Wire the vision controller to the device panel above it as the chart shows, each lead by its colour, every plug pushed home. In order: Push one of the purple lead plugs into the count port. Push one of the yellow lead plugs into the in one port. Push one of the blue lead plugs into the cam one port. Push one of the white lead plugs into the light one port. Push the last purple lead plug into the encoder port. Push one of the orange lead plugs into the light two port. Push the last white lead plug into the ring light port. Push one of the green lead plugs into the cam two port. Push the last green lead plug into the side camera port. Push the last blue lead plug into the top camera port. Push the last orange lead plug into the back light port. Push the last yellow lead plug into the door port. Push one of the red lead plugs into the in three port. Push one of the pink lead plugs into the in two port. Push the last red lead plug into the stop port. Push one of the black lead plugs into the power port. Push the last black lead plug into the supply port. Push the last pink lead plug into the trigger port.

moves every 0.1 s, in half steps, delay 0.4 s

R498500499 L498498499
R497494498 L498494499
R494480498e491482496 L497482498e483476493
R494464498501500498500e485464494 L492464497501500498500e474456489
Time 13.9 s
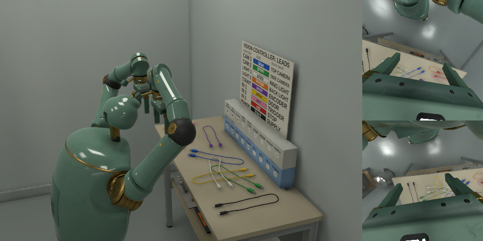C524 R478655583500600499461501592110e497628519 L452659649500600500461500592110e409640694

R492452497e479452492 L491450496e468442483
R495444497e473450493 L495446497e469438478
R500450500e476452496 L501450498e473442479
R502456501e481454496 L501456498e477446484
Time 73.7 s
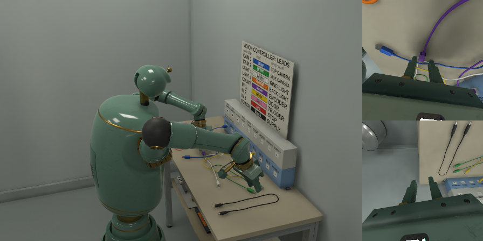C524 R561692528535591521449500586030e480614490 L524737685511591459596500526030e456672742

L498506499
L498506499
L500506500
L500506500
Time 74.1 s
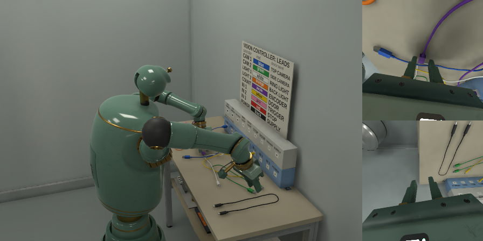C524 R561692528535591521449500586030e480614490 L524739685511591460596500526030e456673742

L500508500
L498508499
L498504499
hold
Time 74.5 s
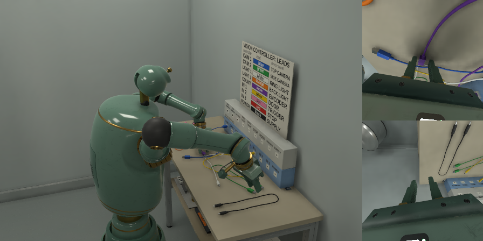C524 R561692528535591521449500586030e480614490 L524740685511591460596500526030e456674742

hold
hold
L498502499500500500470
hold
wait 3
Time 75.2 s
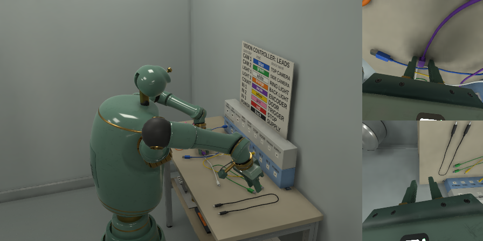C524 R561692528535591521449500586030e480614490 L524742685511591460596500526030e456674742

hold
L501490503
L500476504
L504456511500494500500
L510442516500484500500
L521440521498466499500
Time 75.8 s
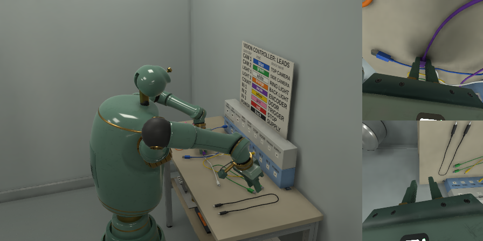C524 R561692528535591521449500586030e480614490 L523742685511591460596500526015e456674742

L534446527498450499500e491470505
L543452531500442500500
L547454531500438500500
L547458531500434500500
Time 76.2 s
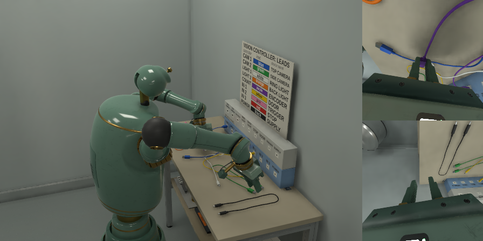C524 R561692528535591521449500586030e480614490 L524735686513591460595500530015e454671743

L547460531500434500500
L547462531500434500500
L547462531500434500500
L547460531500434500500
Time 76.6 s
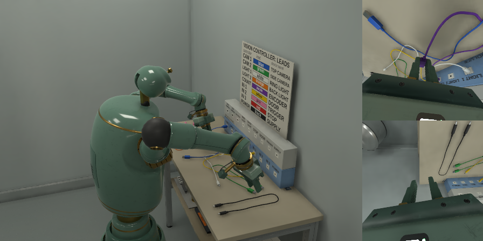C524 R561692528535591521449500586030e480615490 L534722693529591469573500568015e453666743

L547460531500434500500
L548464529500436500500
L548468529500442500500
L550480526500458500500
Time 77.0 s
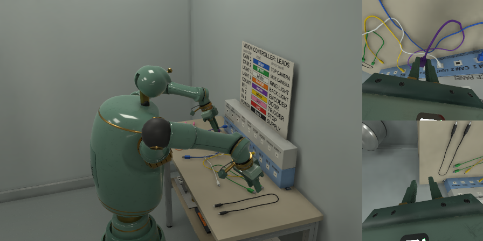C524 R561692528535591521449500586030e480615490 L543715699539591485537500593015e459662742

L548496520501474498500
L536504512501486498500
L523506508
L512504503
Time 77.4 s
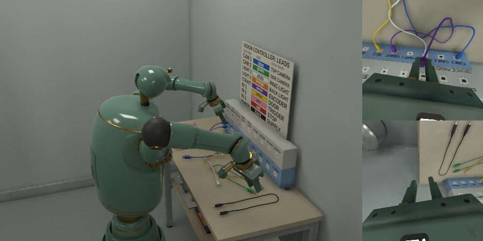C524 R561692528535591521449500586030e480615490 L555706707541591507484500599015e469656738

hold
hold
hold
hold
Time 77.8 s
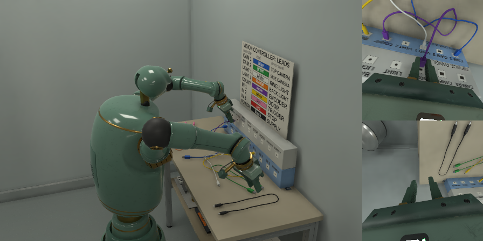C524 R561692528535591521449500586030e480615490 L563706711540591512471500596015e476656735

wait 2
L497498501502500501500
L499496502
L501494503502500501500
L505496503
L510498502
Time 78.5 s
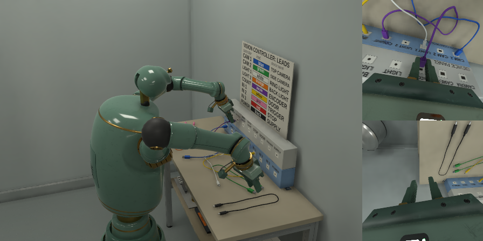C524 R561692528535591521449500586030e480615490 L564706711541591512472500596015e476656735

L510498502
L510498502e507492494
L509498504
L510498502
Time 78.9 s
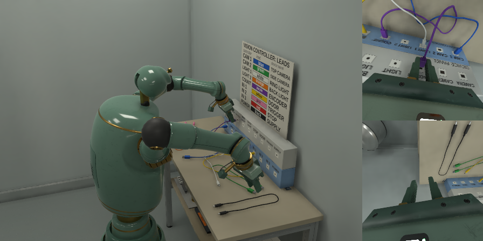C524 R561692528535591521449500586030e480615490 L564706711540591513472498596015e477656734

L512500503
L514500504
L515500505
L517500506
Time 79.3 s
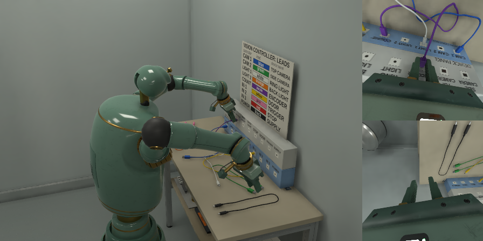C524 R561692528535591521449500586030e480614490 L567706712540591513472498596015e478655733

L517500506
L502500501501500498500
hold
hold
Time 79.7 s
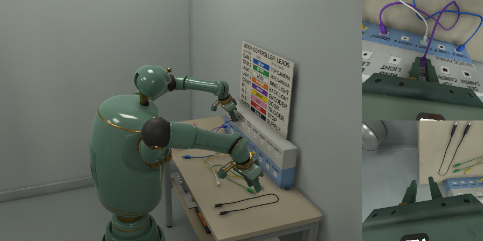C524 R561692528535591521449500586030e480614490 L568706712539591513472498596015e480655732

hold
hold
hold
L500500500500500500500
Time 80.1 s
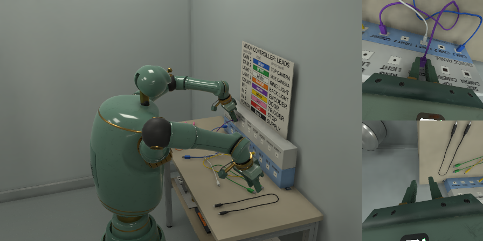C524 R561692528535591521449500586030e480615490 L568706712539591513472498596015e480655732

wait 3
L500500500500500500514
hold
L500500500
hold
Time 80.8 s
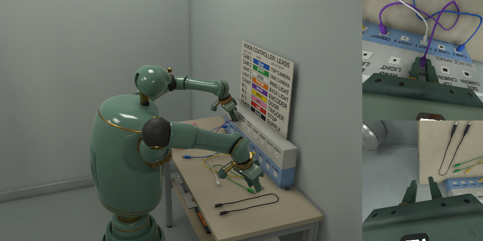C524 R561692528535591521449500586030e480614490 L568706712539591513472498596015e480655732

L496494498
L490484498501500498500
L477474498501498498500
L452470500501492498500
L423476504501484498500
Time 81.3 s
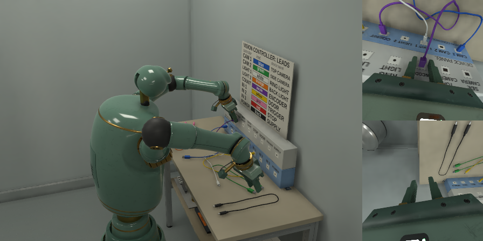C524 R561692528535591521449500586030e480614490 L568706712539591513472498596029e480655732

L393494512501474498500
L372510520501466498500
L363520524501462498500
L365526530501458498500
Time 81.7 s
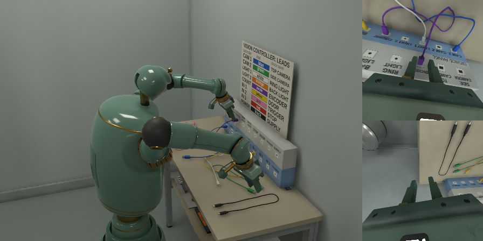C524 R561692528535591521449500586030e480615490 L563701712540590515469498595029e475652735

L374532543501452498500
L384536559503444499500
L399540574504436497500
L409542586505432498500
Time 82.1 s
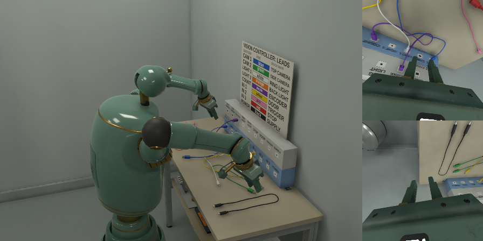C524 R561692528535591521449500586030e480615490 L537702715538589525448499585029e456653742

L413544592507430499500
L411544591507430499500
L404544588506430501500
L398542582506432501500
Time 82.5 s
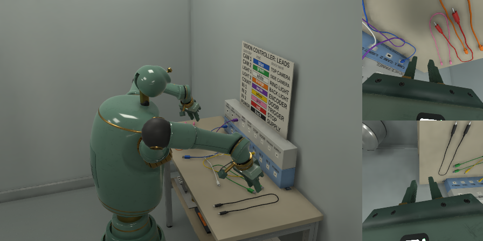C524 R561692528535591521449500586030e480615490 L512709727528587540418500557029e436659745

L390540575508434502500
L393542565508442502500e443518480
L411548549506456501500e457516482
L439550531504470502500e478510490
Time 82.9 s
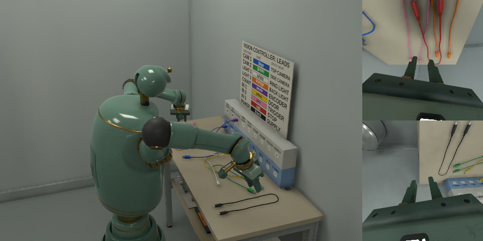C524 R561692528535591521449500586030e480615490 L493719747505585552400500509029e423664743

L468540516502484501500
L489528506
L497512501500498500500
hold
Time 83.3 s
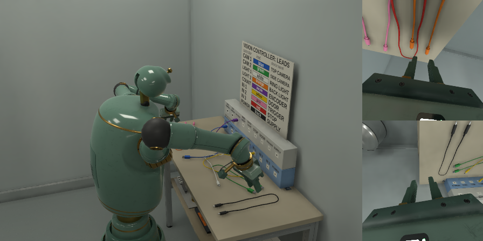C524 R561692528535591521449500586030e480615490 L471729760482583553405500468029e411668740

hold
hold
hold
L502506501500502500500
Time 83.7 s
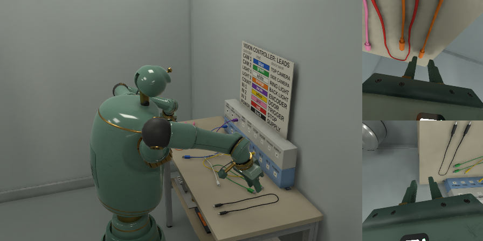C524 R561692528535591521449500586030e480615490 L467735763478582552408500461029e410668739

L505514503500502500503
L505522503498502499500
L505524503498502499496
L504520502
L502512501
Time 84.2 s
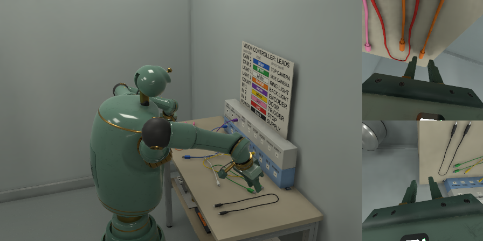C524 R561692528535591521449500586030e480614490 L467736763478582552408500461029e410668740

L499506497
hold
hold
L498502499500500500473
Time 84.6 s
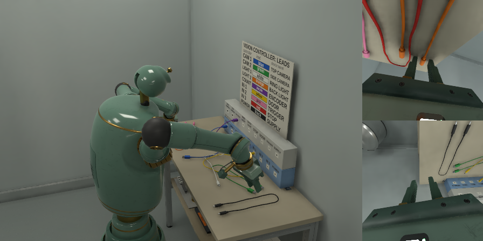C524 R561692528535591521449500586030e480614490 L468740763479583552407500462027e413667741

hold
L502502501
L502502501498500499500
hold
hold
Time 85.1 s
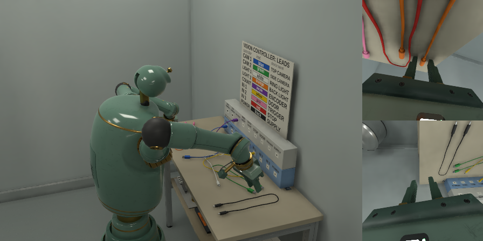C524 R561692528535591521449500586030e480614490 L468741763479583552407500462027e413667741

L501488498
L503472495
L505442489500504500500
L511414485500510500500
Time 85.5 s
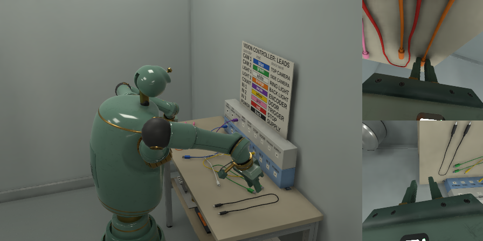C524 R561692528535591521449500586030e480614490 L468741763479583552407499462011e414667741

L517390482500518500500e480506491
L523376480502526501500
L533376476501532503500
L545390466501536503500
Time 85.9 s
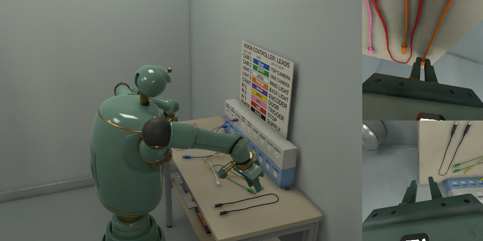C524 R561692528535591521449500586030e480615490 L469737762479583552407500463011e411667740

L568422450502544501500
L589456433500550500500
L604480423500554500500
L612494416500556500500
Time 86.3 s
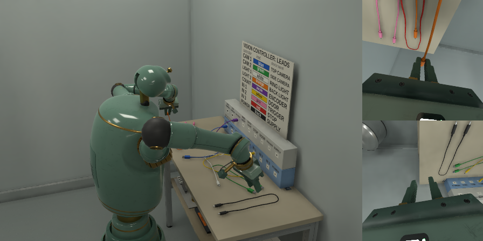C524 R561692528535591521449500586030e480614490 L475709757490583555402500482011e409667739

L616498413500558500500e598468513
L617498411498558499500e595466505
L617498411499558497500e595474496
L615498410499558497500e595488489
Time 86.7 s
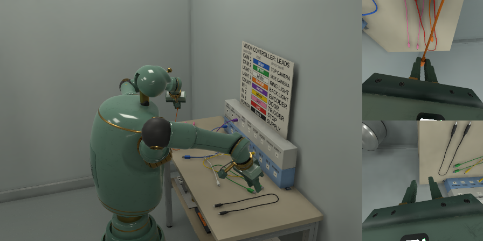C524 R561692528535591521449500586030e480614490 L493698744510583555402500518011e422662743

L614498412498560499500e591498485
L614500412498560499500e586500481
L613504414499556497500
L606514419499552497500
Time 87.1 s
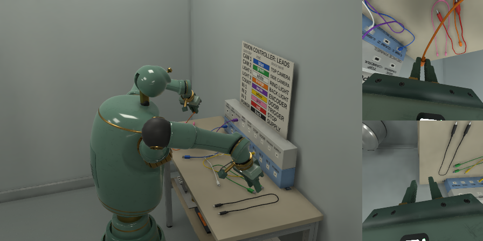C524 R561692528535591521449500586030e480614490 L518698725531583547418499557011e444655744

L589546433499542497500
L571576447499530497500
L555600464499518497500
L544608476499508497500
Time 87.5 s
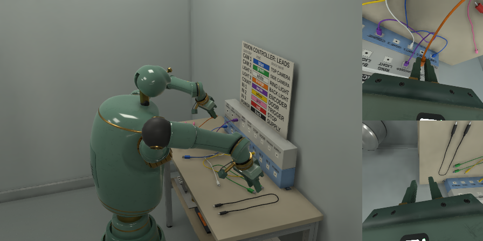C524 R561692528535591521449500586030e480614490 L543698706547583529448499586011e464655740

L542594491499504497500
L539572501
L531546505
L519526507
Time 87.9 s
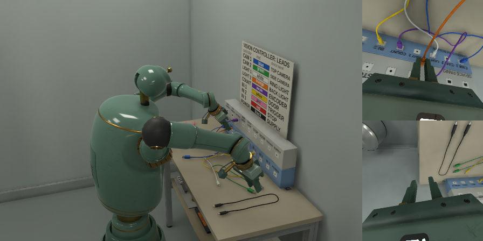C524 R561692528535591521449500586030e480614490 L559713694552583517470499595011e477664734

L509512504e506498496
Le503496499
hold
hold
